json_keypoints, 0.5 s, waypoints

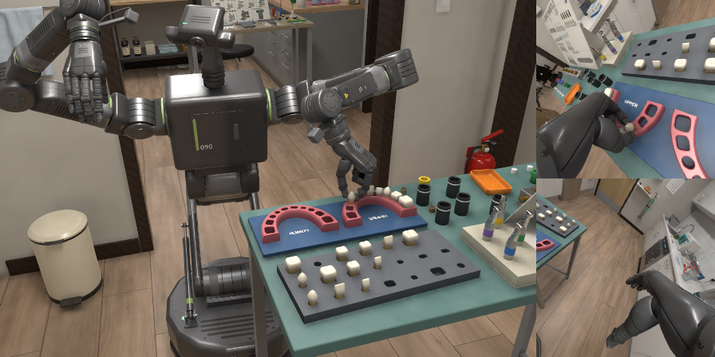R 379 -256 286, 0 0 -100, 100 0 0, 96, tips 15 -12 123, 21 106 124, 4 106 125, -13 107 122, -28 104 102. L 477 287 56, -5 -9 -100, -49 -87 10, 6, tips 15 -30 124, 16 -58 125, 6 -45 63, -10 -43 56, -22 -41 51. Base. Camera 1396 -35 617, -87 12 -47, 15 99 -4
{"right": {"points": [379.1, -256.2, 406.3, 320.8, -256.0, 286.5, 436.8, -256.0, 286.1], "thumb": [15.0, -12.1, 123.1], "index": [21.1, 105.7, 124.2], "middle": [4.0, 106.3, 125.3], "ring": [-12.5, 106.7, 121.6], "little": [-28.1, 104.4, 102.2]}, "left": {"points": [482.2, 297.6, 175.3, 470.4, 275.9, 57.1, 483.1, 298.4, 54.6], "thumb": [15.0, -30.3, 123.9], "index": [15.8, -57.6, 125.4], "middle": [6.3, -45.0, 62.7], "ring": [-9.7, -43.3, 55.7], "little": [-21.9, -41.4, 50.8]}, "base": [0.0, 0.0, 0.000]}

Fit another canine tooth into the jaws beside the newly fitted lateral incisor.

{"right": {"thumb": [14.9, -12.0, 123.1]}, "left": {"points": [482.1, 298.2, 169.5, 471.8, 279.0, 51.1, 481.6, 296.4, 49.1], "thumb": [16.9, -39.1, 122.0], "index": [17.0, -49.8, 123.0], "middle": [6.2, -44.5, 62.9], "ring": [-9.9, -42.7, 55.8], "little": [-21.6, -41.5, 50.7]}, "base": [0.0, 0.2, 0.000]}
